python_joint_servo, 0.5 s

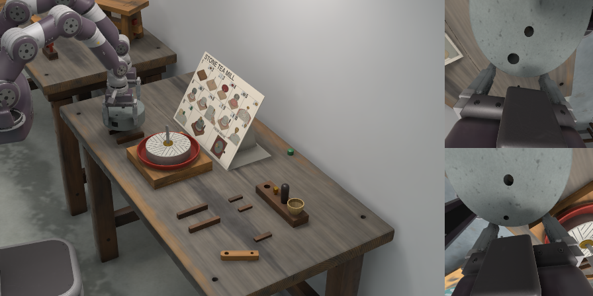R joints -21 35 28 85 2 32 -55, 456 -32 114, 0 2 -100, 96 -26 -1, 94. L joints -9 38 24 83 1 35 -96, 497 119 122, 0 -1 -100, -97 26 0, 94. Torso joints 757. Base. Camera 189 -2168 1395, 25 80 -55, 96 -29 0
right.servo_j([-0.370, 0.609, 0.496, 1.479, 0.034, 0.550, -0.961])
right.gripper.move(0.094)
left.servo_j([-0.158, 0.670, 0.414, 1.443, 0.011, 0.614, -1.681])
left.gripper.move(0.094)
torso.move(0.757)
base.move(0.000, 0.000, 0.000)

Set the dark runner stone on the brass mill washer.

right.servo_j([-0.351, 0.539, 0.391, 1.421, 0.067, 0.762, -1.318])
left.servo_j([-0.162, 0.452, 0.388, 1.586, 0.069, 0.703, -1.412])
torso.move(0.758)
